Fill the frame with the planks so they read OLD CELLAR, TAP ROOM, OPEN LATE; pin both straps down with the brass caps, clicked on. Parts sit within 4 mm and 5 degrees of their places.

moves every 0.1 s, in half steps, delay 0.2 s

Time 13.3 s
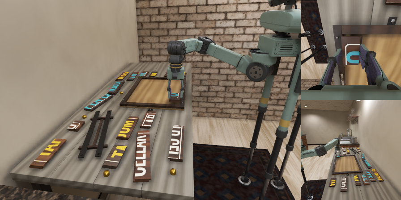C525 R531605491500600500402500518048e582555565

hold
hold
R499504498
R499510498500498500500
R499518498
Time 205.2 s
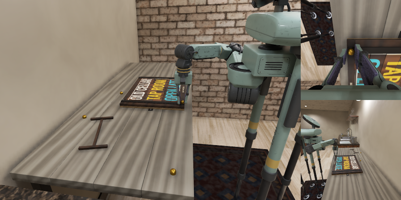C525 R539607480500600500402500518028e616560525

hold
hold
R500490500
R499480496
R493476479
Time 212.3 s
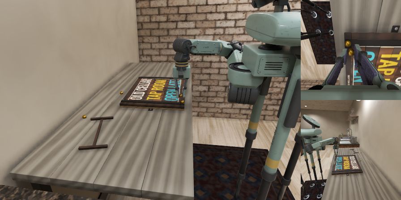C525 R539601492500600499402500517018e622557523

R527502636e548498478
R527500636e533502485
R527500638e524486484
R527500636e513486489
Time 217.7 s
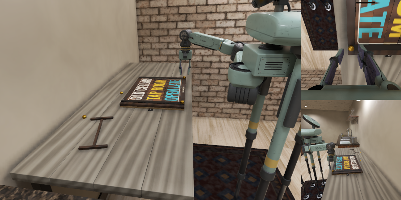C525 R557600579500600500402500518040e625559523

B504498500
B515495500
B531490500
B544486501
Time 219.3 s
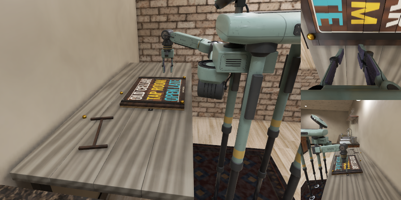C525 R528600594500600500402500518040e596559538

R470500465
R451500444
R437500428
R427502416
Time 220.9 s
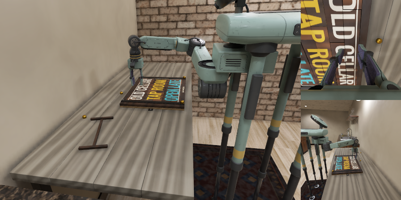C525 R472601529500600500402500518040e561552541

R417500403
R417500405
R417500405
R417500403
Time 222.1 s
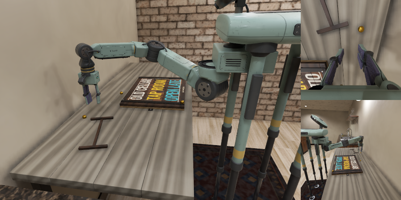C525 R423601471501600500402501518040e505551513

R468522464
R482520485
R495516497
R499510503
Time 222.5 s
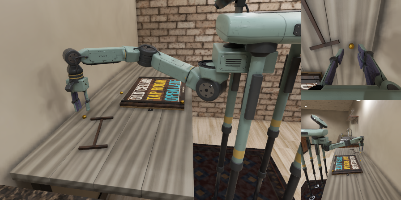C525 R414605460501600500402501518040e494554501

R501506502
hold
hold
hold
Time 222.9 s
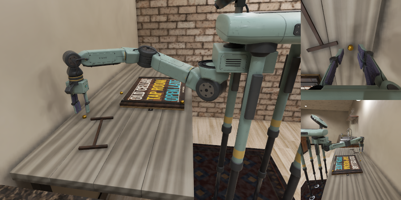C525 R414607461500600500402500518040e494555501

R499522498
R499542498
R500544500
R500528500
R500512500
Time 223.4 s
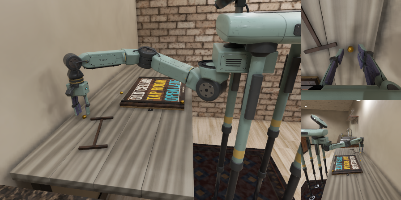C525 R414611460500600500402500518040e494557502

hold
hold
R502500499500498500474
hold
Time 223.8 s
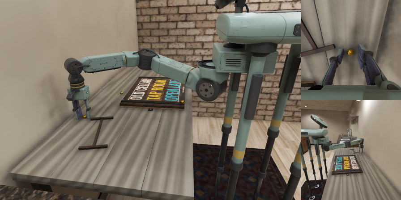C525 R414615461500600500402500518040e494558503

R500500500
hold
hold
hold
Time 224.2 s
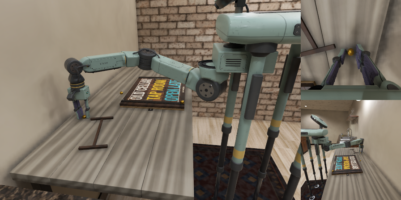C525 R414615461500600500401500517025e494558503

hold
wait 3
R500478500
R503454501500504500500
R514440510500514500500
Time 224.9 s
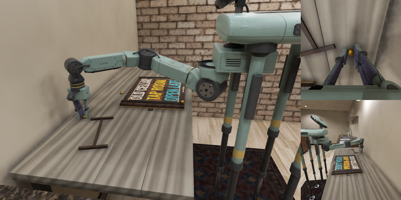C525 R414615461500600500401500517018e494558503

R528444521500528500500
R545458536500546500500
R561472546500560500500
R574488554499572498500
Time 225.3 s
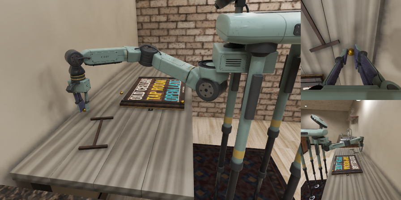C525 R418603463499600500405499531018e499551506

R579496557499578498500e569490566
R583500562499584498500e578494567
R583500562499584498500e575510564
R583500564499584498500e582506560
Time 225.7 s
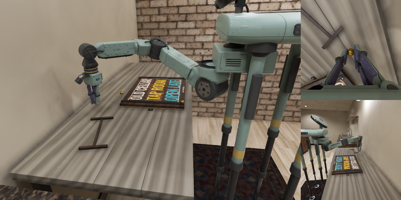C525 R433601474499600500433499574018e514547520

R580502561499582498500
R574504554499574498500e577504543
R566508548499566498500e567518539
R547514535499548498500e549518528
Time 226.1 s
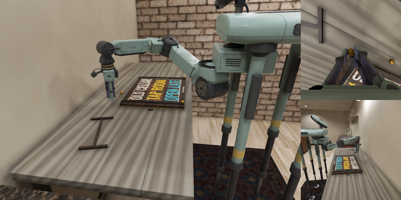C525 R448601486499600500478499598018e527547529

R531516524499532498500
R516514512499516498500
R506512505
hold
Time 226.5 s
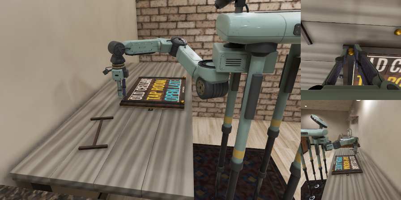C525 R459604494500600500517500599018e539550535

R498504501
hold
hold
hold
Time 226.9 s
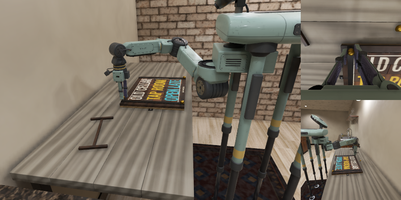C525 R459605494500600500517500598018e539550535

R499504498500502500492
R501506497
R502512499
R501512502
R500510500
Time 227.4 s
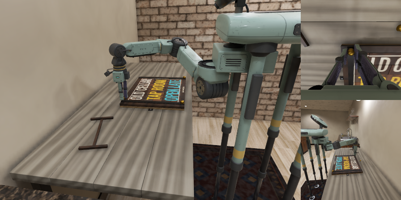C525 R459606494500600500518500598018e539551536

hold
hold
hold
hold
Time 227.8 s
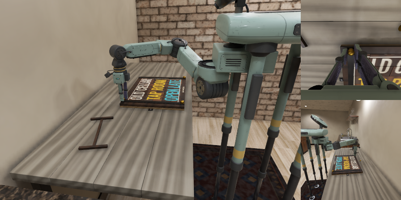C525 R459608494500600500518500598018e539551536

R500502500
R500506500
R500512500
R500516500
R500518500500500500500
R498514501
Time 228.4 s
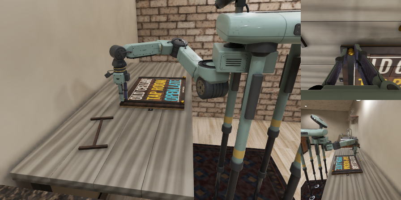C525 R459608494500600500518500598018e539552536

R498508501
R498502501
R498498501
R498494501
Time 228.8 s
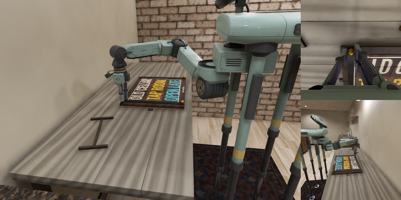C525 R459608494500600500518500598018e539552536

hold
hold
R498494501501500502522
hold
hold
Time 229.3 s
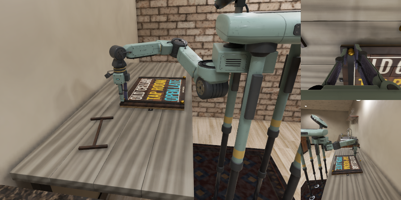C525 R459608494500600500518500598019e539551536

hold
hold
hold
R502494499
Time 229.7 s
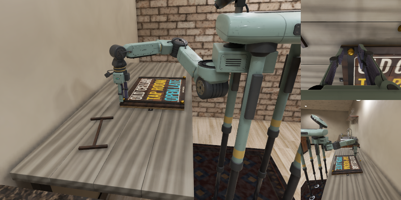C525 R459607494499600500518500598040e539551536

R502484499
R499478511
R493476530
R488480554
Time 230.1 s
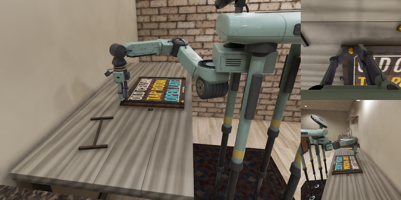C525 R459605494499600500518500598040e539550535

R483484577
R478492597
R476498608
R477504612
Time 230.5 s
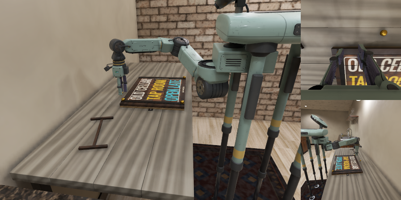C525 R456601506500600500518500598040e541550536

R478508603
R482514581
R487520557
R491522532
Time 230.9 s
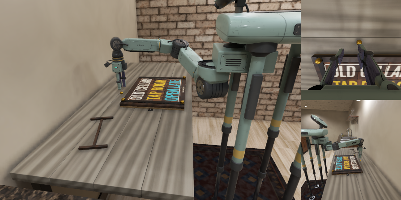C525 R451603530500600499518501598040e540554537

R495520512
R499514503
hold
R500502500500500500500
